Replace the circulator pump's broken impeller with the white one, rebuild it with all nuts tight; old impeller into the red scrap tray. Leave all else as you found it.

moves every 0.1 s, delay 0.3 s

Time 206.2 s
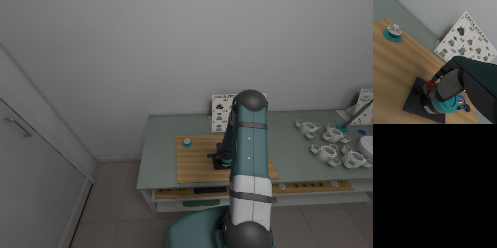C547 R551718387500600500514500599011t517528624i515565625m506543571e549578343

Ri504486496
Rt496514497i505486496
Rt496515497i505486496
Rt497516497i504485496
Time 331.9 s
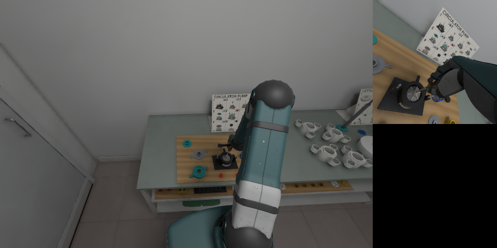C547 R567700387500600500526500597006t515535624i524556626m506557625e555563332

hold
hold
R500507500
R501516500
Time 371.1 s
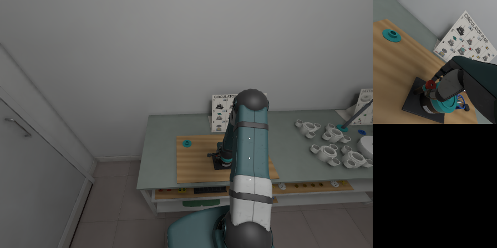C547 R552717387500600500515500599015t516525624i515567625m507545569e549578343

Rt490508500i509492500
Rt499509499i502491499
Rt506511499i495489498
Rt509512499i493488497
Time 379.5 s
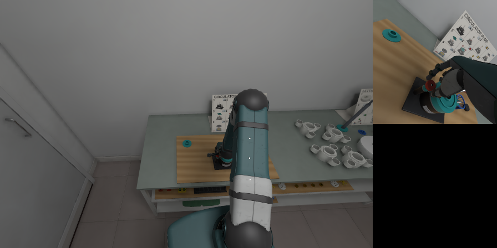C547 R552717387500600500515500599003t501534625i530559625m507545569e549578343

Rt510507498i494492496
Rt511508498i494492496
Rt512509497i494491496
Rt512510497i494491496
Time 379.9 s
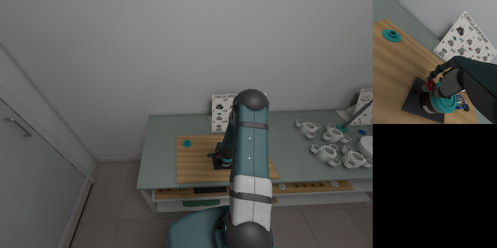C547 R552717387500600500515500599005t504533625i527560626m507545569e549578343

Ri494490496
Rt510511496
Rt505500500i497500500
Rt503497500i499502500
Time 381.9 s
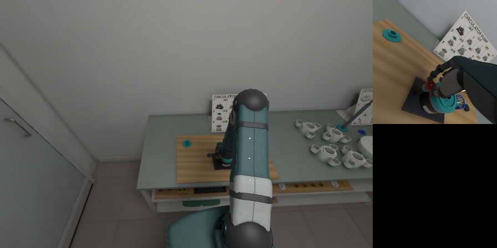C547 R552717387500600500515500599005t504533625i526560626m507545569e549578343

Ri496489497
Rt509512497i497489497
Rt504499500i497501500
Rt503496499i499504499
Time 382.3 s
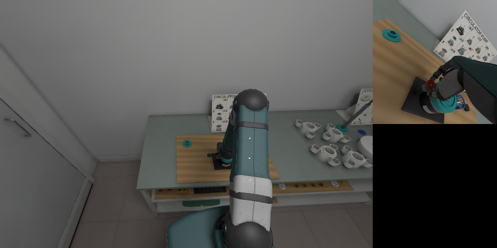C547 R552717387500600500515500599010t511529625i519563626m507545569e549578343

Rt501495499i500505499
Rt496497500i505503500
Rt489501500i510499500
Rt485506500i514495500
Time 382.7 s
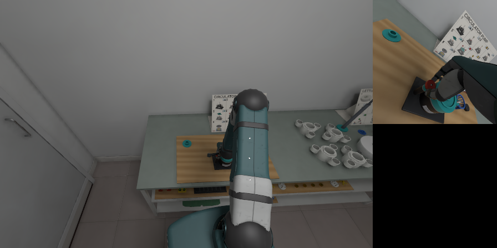C547 R552717387500600500515500599014t515526624i515566625m507545569e549578343

Rt487508500i512493500
Rt495509500i505492500
Rt504511499i498489498
Rt509512499i493487497
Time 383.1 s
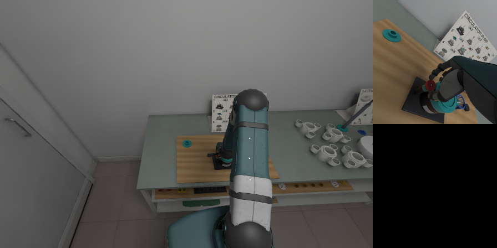C547 R552717387500600500515500599013t503527624i527565625m507545569e549578343

Rt511507499i494491497
hold
Rt510506499i495492497
Rt510507499i494492497
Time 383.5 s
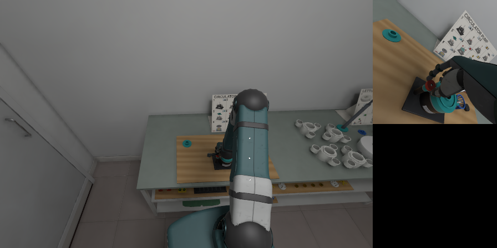C547 R552717387500600500515500599002t502535624i529558625m507545569e549578343

Rt511508498i493492497
Rt512508497
Rt512510497i494491496
Rt511511496i495490496
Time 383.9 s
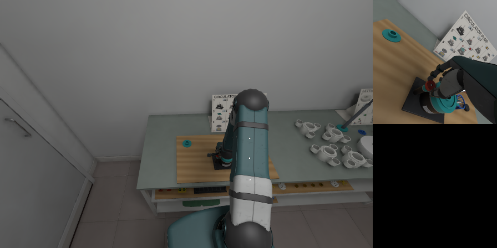C547 R552717387500600500515500599006t505532625i525560626m507545569e549578343

Rt510512496
Rt505500500i497501500
Rt503497500i499503500
Rt502496500i500505500
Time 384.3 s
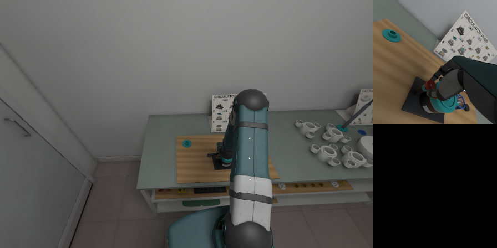C547 R552717387500600500515500599010t512529624i517564626m507545569e549578343

Rt499497500i503503500
Rt492500500i508501500
Rt486504500i513496500
Rt485507500i513493500
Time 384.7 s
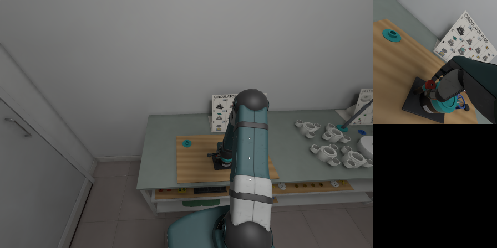C547 R552717387500600500515500599016t515526624i516567626m507545569e549578343

Rt492508499i508492499
Rt501510499i500491498
Rt507512499i494489497
Rt509511499i493488497
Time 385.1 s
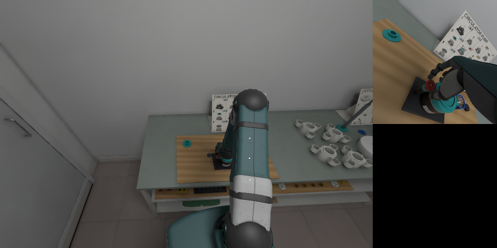C547 R552717387500600500515500599010t501529625i530563626m507545569e549578343

Rt510507500i495492498
Rt510506499i495492497
Rt510506499i494492497
Rt511507498i494492497
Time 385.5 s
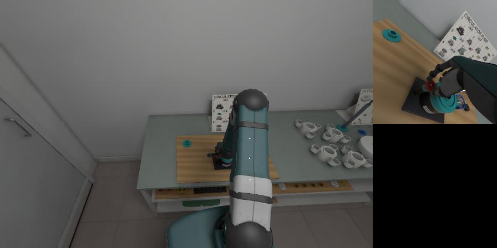C547 R552717387500600500515500599002t502535624i528558625m507545569e549578343

Rt511508497i493492496
Rt512509497i494491496
Rt511510496i494490496
Rt510512497
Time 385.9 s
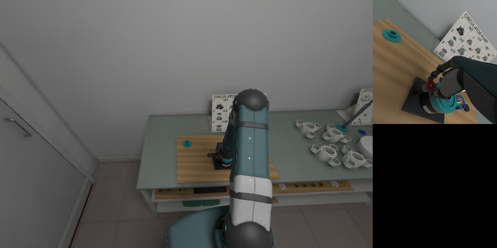C547 R552717387500600500515500599007t506531625i524561626m507545569e549578343

Ri498489497
Rt503499500i499502500
Rt501496500i499505500
R500500500i501505500
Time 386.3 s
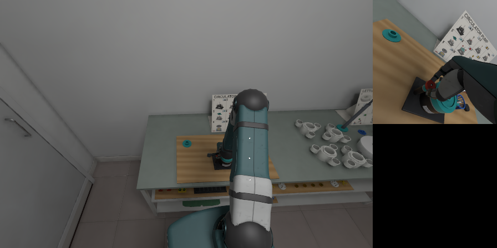C547 R552717387500600500515500599011t514528625i516563625m507545569e549578343

Rt495498500i506502500
Rt488502500i511498500
Rt485506500i514494500
Rt489508500i511493500
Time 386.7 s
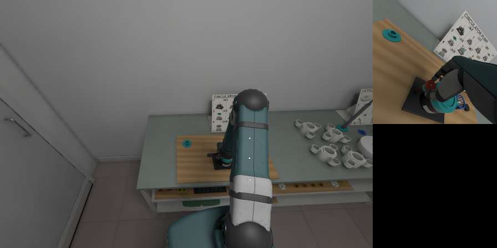C547 R552717387500600500515500599017t515525625i516568626m507545569e549578343

Rt497509499i503492499
Rt505511499i496489498
Rt509512498i493487496
Rt510507499i495491497
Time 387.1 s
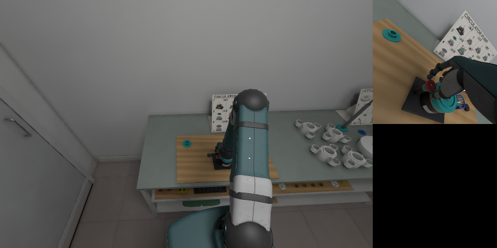C547 R552717387500600500515500599008t500530625i531562626m507545569e549578343

Ri495492497
Rt510506499i494492497
Rt510507499i493492497
Rt511507498
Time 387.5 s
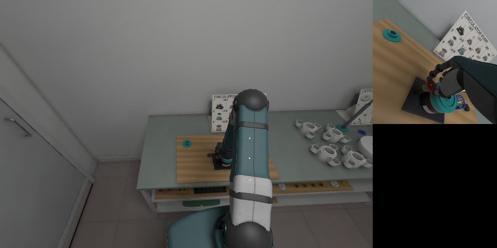C547 R552717387500600500515500599002t503535624i528558625m507545569e549578343

Rt512509497i494491496
Rt512510496i495490496
Ri495490496
Rt509512496
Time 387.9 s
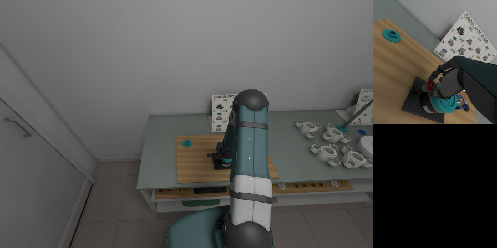C547 R552717387500600500515500599007t507531625i523562626m507545569e549578343

Rt504499500i497501500
Rt502496500i498504500
Rt501496500i499505500
Rt497497500i503503500
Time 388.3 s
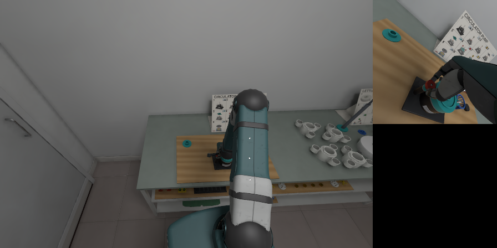C547 R552717387500600500515500599011t514529624i516564626m507545569e549578343

Rt490500500i509500500
Rt486505500i514495500
Rt486507500i513493500
Rt494509499i507492499
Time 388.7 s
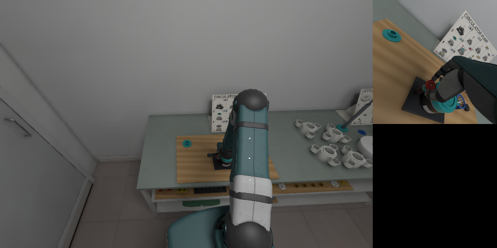C547 R552717387500600500515500599017t514525624i517568626m507545569e549578343

Rt502510499i499490498
Rt509512499i494488497
Rt510508500i493490498
Rt509506500
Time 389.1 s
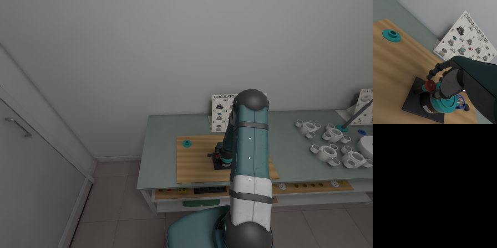C547 R552717387500600500515500599006t500532624i531560625m507545569e549578343

Rt510506499i495492497
Rt510507498i494492496
Rt511508498i494492496
Rt511509497i493491496
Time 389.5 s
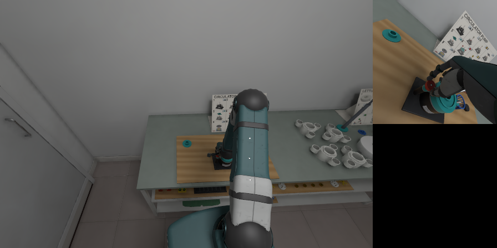C547 R552717387500600500515500599004t504533625i528559626m507545569e549578343

Rt511510497i494490496
Rt511511496i495490496
Ri496489496
Rt504500500i497500500
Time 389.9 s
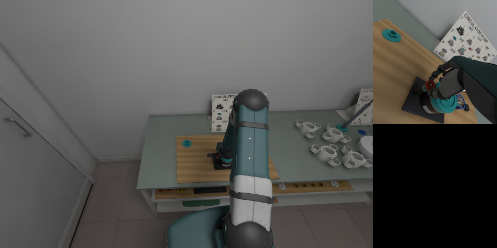C547 R552717387500600500515500599009t509530625i522563626m507545569e549578343

Rt502497500i498503500
Rt501495500i500505500
Rt499497500i502504500
Rt493499500i507501500
